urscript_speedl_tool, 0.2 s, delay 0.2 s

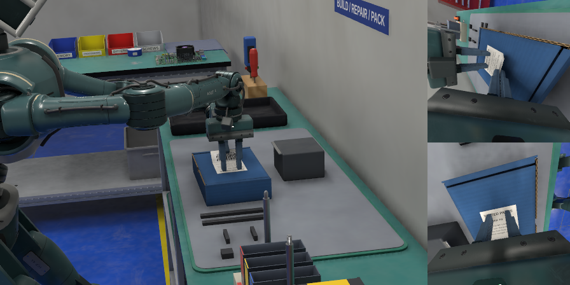R 8 608 1677, 0 100 0, -99 0 -16, 27. L -6 598 1764, 12 58 -80, -10 81 58, 0. Base. Camera 684, -2 31 95, 100 6 0

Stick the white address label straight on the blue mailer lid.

speedl(in_tool([0.000, 0.000, -0.004, 0.00, 0.00, 0.00]), a=5) # right
rq_move(192) # right
speedl(in_tool([0.000, -0.001, -0.003, -0.02, 0.02, -0.02]), a=5) # left
rq_move(227) # left
set_base([0.000, 0.000, 0.00])
